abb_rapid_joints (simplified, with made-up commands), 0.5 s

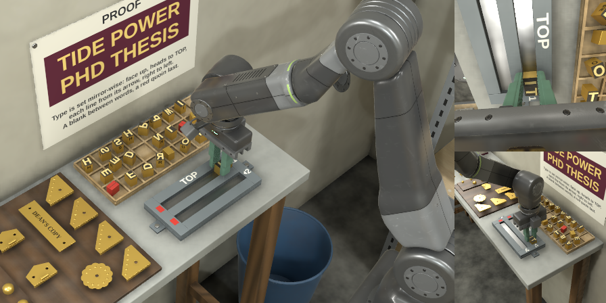R joints -7 34 93 1 53 106, 521 -9 32, 0 1 -100, 99 -16 0, 20. Torso joints 407. Camera -40 883 1149, 37 -60 -71, -80 -59 8
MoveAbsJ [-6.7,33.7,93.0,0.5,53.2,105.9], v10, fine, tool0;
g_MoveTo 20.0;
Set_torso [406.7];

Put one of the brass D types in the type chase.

MoveAbsJ [-6.7,32.9,92.7,0.2,54.4,106.1], v20, fine, tool0;
g_MoveTo 35.0;
